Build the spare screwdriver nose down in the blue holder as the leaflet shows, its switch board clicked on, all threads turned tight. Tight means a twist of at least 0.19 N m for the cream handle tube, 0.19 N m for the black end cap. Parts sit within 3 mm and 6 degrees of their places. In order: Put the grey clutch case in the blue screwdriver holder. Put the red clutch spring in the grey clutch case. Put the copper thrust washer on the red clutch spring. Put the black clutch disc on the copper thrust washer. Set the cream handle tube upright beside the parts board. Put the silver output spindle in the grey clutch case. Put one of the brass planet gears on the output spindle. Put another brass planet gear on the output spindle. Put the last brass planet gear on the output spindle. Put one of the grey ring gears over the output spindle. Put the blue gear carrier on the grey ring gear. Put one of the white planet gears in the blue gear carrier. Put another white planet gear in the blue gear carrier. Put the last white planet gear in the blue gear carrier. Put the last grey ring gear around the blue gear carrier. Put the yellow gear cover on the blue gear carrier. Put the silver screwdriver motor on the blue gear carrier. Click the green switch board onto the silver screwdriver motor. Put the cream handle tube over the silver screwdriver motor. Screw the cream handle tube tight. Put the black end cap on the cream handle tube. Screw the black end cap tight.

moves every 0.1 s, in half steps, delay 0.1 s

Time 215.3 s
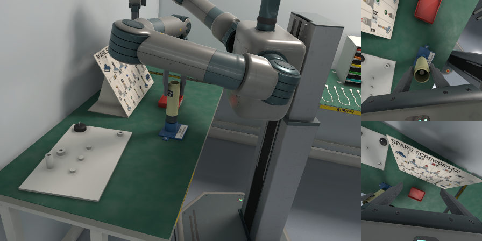C529 R460594606500600500493500600128e510553668 L507631539500600500588500548055e476555461

L502498499500356500500
L501498497500356500500e510462499
L501498497502354499500
L503498497502354499500
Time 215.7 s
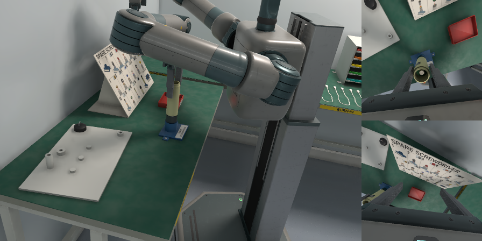C529 R460594606500600500493500600128e510553668 L506631539500600500522500597055e478548461

L504498499502354499500e513460502
L502498499500354500500
L502498499500354500500
L502498499500354500500e517456507
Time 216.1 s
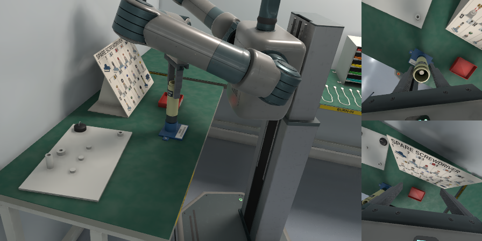C529 R460594606500600500493500600128e510553668 L506630539500600500441500581055e480541462

L501498497500356500500
L501498497502356499500
L503498497502354499500e524452509
L504498499500354500500
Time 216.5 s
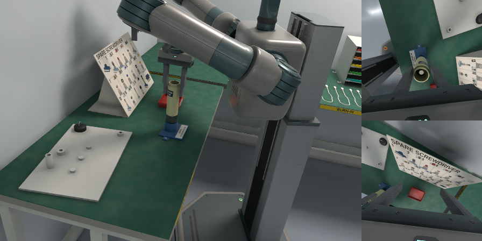C529 R460594606500600500493500600128e510553668 L506630539500600500400500509055e483533463

L504498499500354500500
L502498499500354500500e532446519
L501498497500356500500
L501498497500356500500
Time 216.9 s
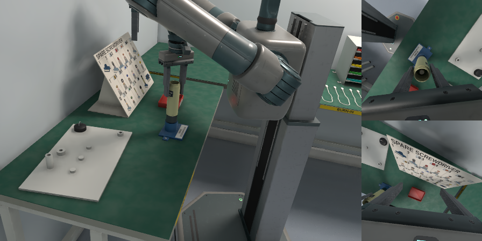C529 R460594606500600500493500600128e510553668 L507631539500600500428500431055e489523466

L503498497500362500500
L502498499501402502500
L502498499500448500500
L502498499500482500500
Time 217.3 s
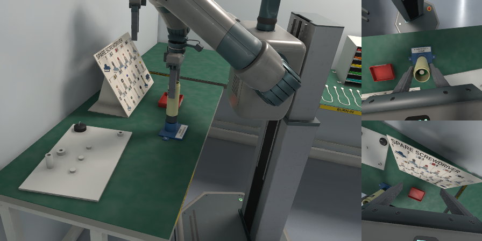C529 R460594606500600500493500600128e510553668 L506630539500600500491500400055e494516469

hold
hold
hold
L503500497500502500484
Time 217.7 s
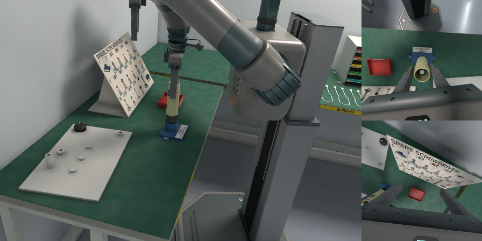C529 R460594606500600500493500600128e510553668 L506630539500600500495500400055e494516469

hold
hold
hold
L502500499501524502500
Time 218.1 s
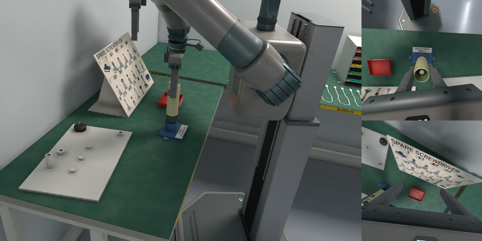C529 R460594606500600500493500600128e510553668 L506630539500600500495500400046e494516469

L502500499501570502490e480528490
L502500499500612500500
L502500499500638500500
L501500497500644500500e461562477
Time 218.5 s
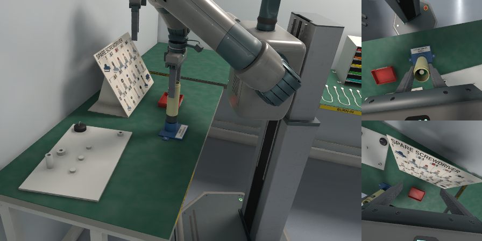C529 R460594606500600500493500600128e510553668 L507630539500600500455500411046e490522466

L501500497500646500500
L501500497501646502500
L501500497501646502500e470558485
L499500498502646499500
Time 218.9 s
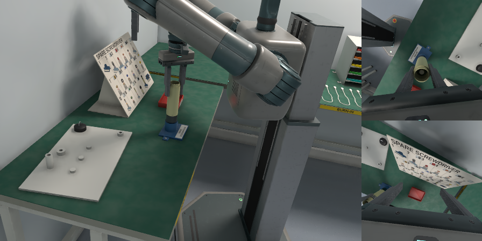C529 R460594606500600500493500600128e510553668 L507630539500600500403500475046e484532463

L499500498500646500500e475554487
L500500500501646502500
L502500499503646501500e482544491
L500500500503646501500
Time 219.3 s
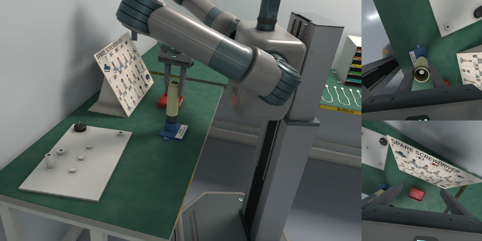C529 R460594606500600500493500600128e510553668 L507631539500600499418501557046e480540462

L500500500503646501500
L500500500503646501500
L500500500502646499500
L500500500502646499500e488542496
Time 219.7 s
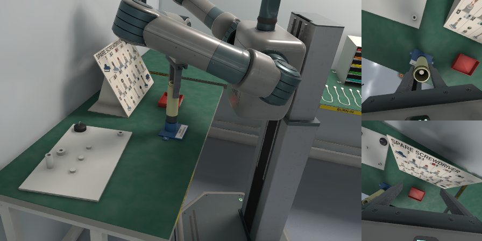C529 R460594606500600500493500600128e510553668 L507631539500600499489501599046e478548461

L502500499503646501500
L502500499503646501500
L502500499503646501500
L502498499500646500500e489542499
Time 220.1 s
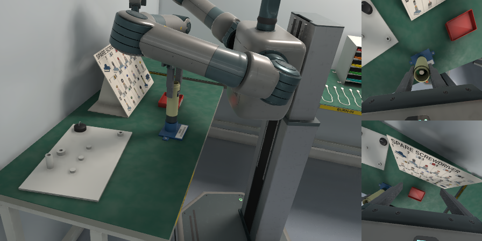C529 R460594606500600500493500600128e510553668 L507631539500600500568500574046e476555460

L502498499500646500500
L502498499500620500500e494528500
L502498499500576500500
hold
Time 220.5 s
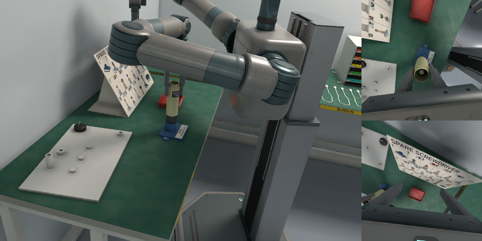C529 R460594606500600500493500600128e510553668 L506631539500600500600500505046e475560461

hold
hold
hold
L502498499501500502510
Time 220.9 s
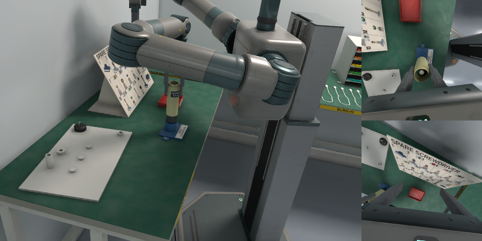C529 R460594606500600500493500600128e510553668 L506631539500600500600500496046e475560461

L502498499501500502509
hold
hold
L503500497502492499500
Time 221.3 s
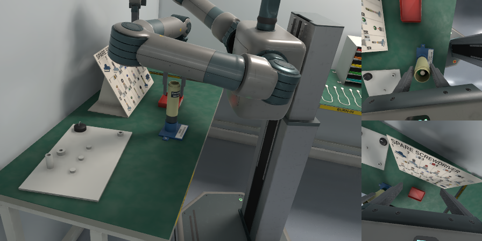C529 R460594606500600500493500600128e510553668 L506631539500600500600500496055e475560461

L503500497502454499500
L503500497502410499500e505480496
L502498499500376500500
L502498499500364500500
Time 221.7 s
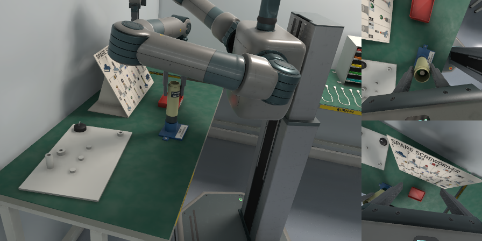C529 R460594606500600500493500600128e510553668 L506631539500600500593500536055e475557460

L502498499500360500500e508466499
L503498497499360498500
L501498497502360499500
L501498497502360499500e510464499
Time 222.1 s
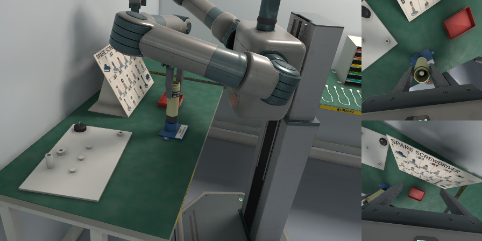C529 R460594606500600500493500600128e510553668 L506631539500600500537500593055e477551461

L502498499500358500500
L504498499500358500500
L504498499500358500500e514460504
L503498497502360499500
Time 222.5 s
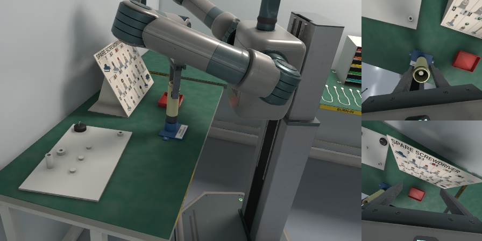C529 R460594606500600500493500600128e510553668 L507631539500600499457500590055e479544462

L501498497502360499500
L501498497502360499500e518456505
L502498499500360500500
L502498499500360500500
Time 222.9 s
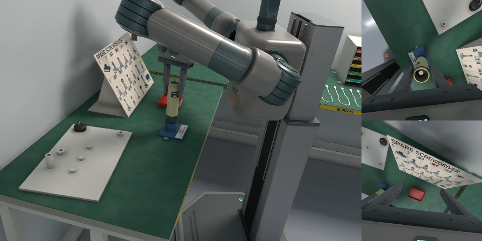C529 R460594606500600500493500600128e510553668 L506631539500600500404500530055e482536462

L504498499500358500500
L501498497500358500500
L502498499500358500500e528448514
L502498499500360500500
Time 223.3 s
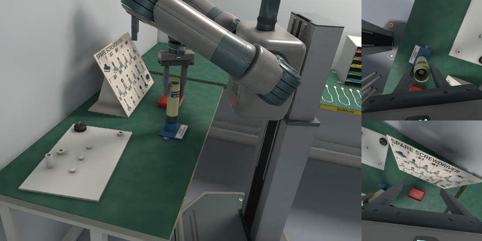C529 R460594606500600500493500600128e510553668 L506631539500600500414500449055e486529464

L504498499501360502500
L504498499501360502500
L503498497500360500500
L501498497500360500500e541444529
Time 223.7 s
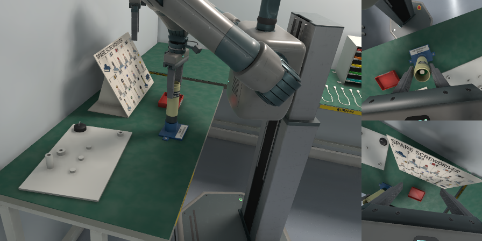C529 R460594606500600500493500600128e510553668 L507631539500600500478500402055e492519468

L501498497500360500500
L502498499500366500500
L502498499500404500500
hold
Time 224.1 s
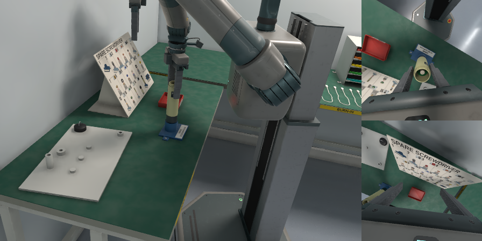C529 R460594606500600500493500600128e510553668 L507631539500600500552500414055e500510473

hold
hold
hold
L504498499501500502500
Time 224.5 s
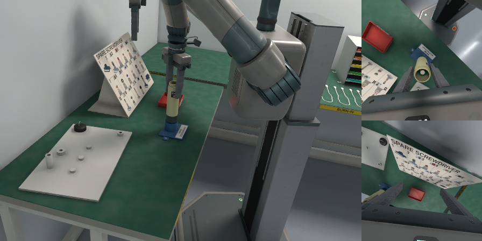C529 R460594606500600500493500600128e510553668 L506631539500600500558500418055e500509474

hold
hold
hold
L501498497500500500484
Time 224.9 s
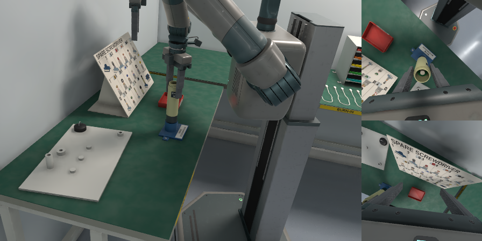C529 R460594606500600500493500600128e510553668 L507631539500600500558500418055e501508474

hold
hold
hold
L502498499500524500500
L501498497500568500490
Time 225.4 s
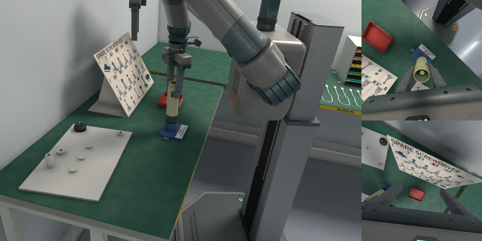C529 R460594606500600500493500600128e510553668 L507631539500600500557500418047e501509474

L501498497500608500500
L501498497502628499500
L501498497500636500500
L501498497500638500500e455560473
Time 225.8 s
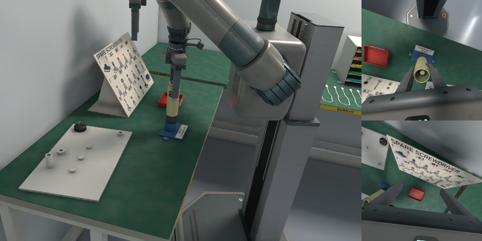C529 R460594606500600500493500600128e510553668 L507631539500600500502500400046e493518468

L502498499500638500500
L502498499500638500500
L502498499500638500500
L501498497500638500500e471554482
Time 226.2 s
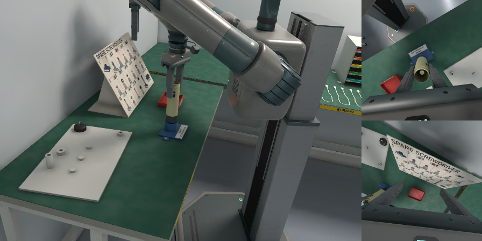C529 R460594606500600500493500600128e510553668 L507631539500600499429500430046e486528465

L501498497503638501500
L501498497503638501500
L502498499501638502500e477548489
L500498500501638502500
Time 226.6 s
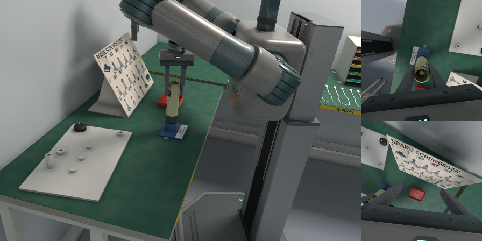C529 R460594606500600500493500600128e510553668 L507631539500600500400500503046e482536462

L500498500501638502500
L500498500501638502500e483544493
L502498499503640501500
L502498499503640501500
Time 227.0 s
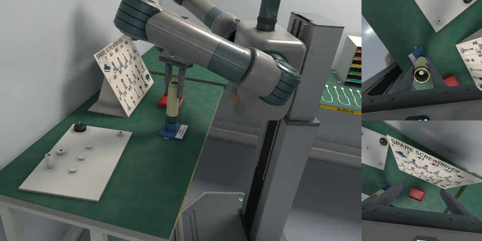C529 R460594606500600500493500600128e510553668 L507631539500600499433501574046e479544461

L502498499503638501500e488540496
L502498499501638502500
L502498499501638502500
L502498499501640502500e489538497
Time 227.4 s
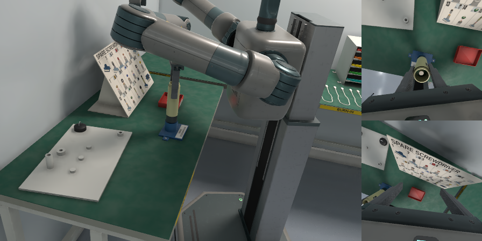C529 R460594606500600500493500600128e510553668 L507631539500600499508501600046e477550461

L502498499503614501500
L502498499502572499500
hold
hold
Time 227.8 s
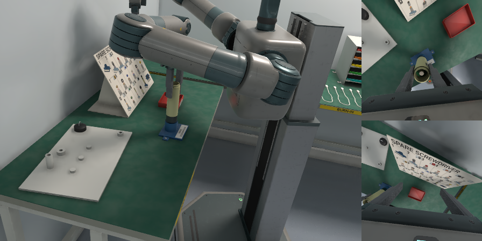C529 R460594606500600500493500600128e510553668 L506631539500600499563500578046e476554461

hold
hold
L502498499503514501500
L502498499503526501500
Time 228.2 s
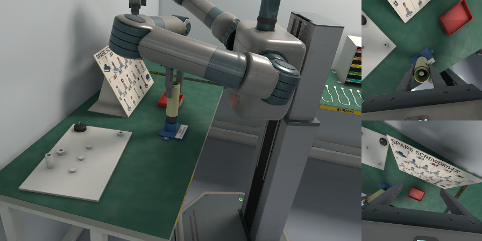C529 R460594606500600500493500600128e510553668 L506631539500600499566500575046e476555461

L502498499503536501500
L502498499502540499500
L502498499502540499500
L502498499503542501500
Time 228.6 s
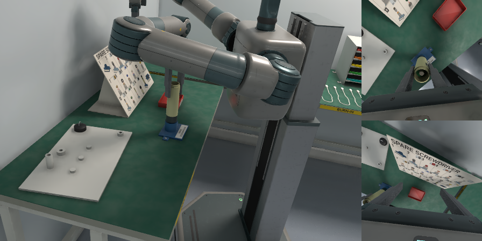C529 R460594606500600500493500600128e510553668 L506631539500600499581500559046e475556461

L502498499503542501500e499508498
L502498499503540501500
L502498499502532499500
L502498499502524499500
